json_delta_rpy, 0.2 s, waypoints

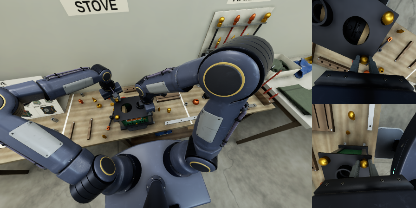R 343 -30 200, 0 0 -100, -99 -14 0, 25. L 463 160 199, 1 0 -100, -37 93 0, 25. Base. Camera 41 -14 757, 52 -11 -85, -20 -98 0

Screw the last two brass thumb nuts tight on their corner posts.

{"right": {"position": {"x": -1.0, "y": 0.8, "z": -0.5}, "rotation": {"roll": 0.0, "pitch": 0.1, "yaw": -22.2}, "grip": 0.32}, "left": {"position": {"x": 0.0, "y": 0.5, "z": -0.7}, "rotation": {"roll": 0.2, "pitch": 0.0, "yaw": -22.2}, "grip": 0.37}}
